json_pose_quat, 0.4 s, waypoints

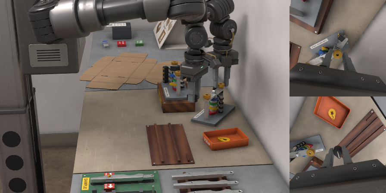R 499 -127 137, -1 0 -100, -58 -82 0, 26. L 628 59 112, 0 0 -100, 96 28 0, 33. Base. Camera 269 -1597 730, 4 93 -37, 100 -5 -2
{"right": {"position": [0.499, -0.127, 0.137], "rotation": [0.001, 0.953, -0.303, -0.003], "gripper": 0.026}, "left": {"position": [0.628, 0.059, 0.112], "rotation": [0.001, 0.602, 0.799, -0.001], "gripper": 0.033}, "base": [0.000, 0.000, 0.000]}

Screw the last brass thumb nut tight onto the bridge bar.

{"right": {"rotation": [0.001, 0.953, -0.303, -0.002], "gripper": 0.000}, "left": {"position": [0.627, 0.058, 0.113], "rotation": [0.002, 0.218, 0.976, 0.000]}}
